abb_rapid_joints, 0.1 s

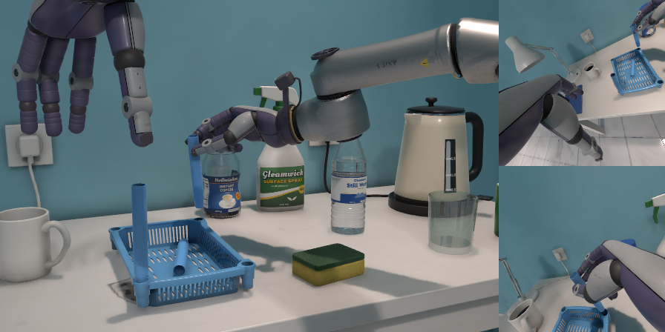R joints -10 76 28 53 11 -12, 855 6 178, 43 79 -45, 90 -37 21, 14, tips 17 37 137, 24 67 137, 5 66 137, -11 28 72. L joints -3 15 110 -56 27 48, 553 309 261, 0 0 -100, -99 -12 0, 106, tips 17 12 136, 28 -115 137, 5 -116 138, -18 -116 134. Camera 105 503 310, 76 -62 -18, -63 -77 -1
T_ROB_R: MoveAbsJ [-10.0,76.5,28.1,53.1,10.5,-12.1], vmax, fine, tool0;
T_ROB_R: g_MoveTo 13.6;
T_ROB_R: Set_thumb [17.0,36.7,136.6];
T_ROB_R: Set_index [23.9,67.3,137.3];
T_ROB_R: Set_middle [5.5,66.3,137.2];
T_ROB_R: Set_ring [-11.0,27.7,71.7];
T_ROB_L: MoveAbsJ [-3.3,15.2,110.4,-55.8,27.0,48.4], vmax, fine, tool0;
T_ROB_L: g_MoveTo 105.6;
T_ROB_L: Set_thumb [16.5,12.1,135.8];
T_ROB_L: Set_index [28.4,-114.9,137.3];
T_ROB_L: Set_middle [5.5,-115.6,137.8];
T_ROB_L: Set_ring [-17.6,-116.1,133.8];

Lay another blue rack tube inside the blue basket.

T_ROB_R: MoveAbsJ [-10.4,75.0,29.5,55.1,13.2,-23.1], vmax, fine, tool0;
T_ROB_R: g_MoveTo 0.4;
T_ROB_R: Set_thumb [17.3,45.5,134.0];
T_ROB_R: Set_index [24.0,63.1,136.1];
T_ROB_R: Set_middle [5.5,62.5,135.8];
T_ROB_R: Set_ring [-10.9,27.3,72.3];
T_ROB_L: MoveAbsJ [-3.3,15.2,110.4,-55.9,27.0,48.5], vmax, fine, tool0;
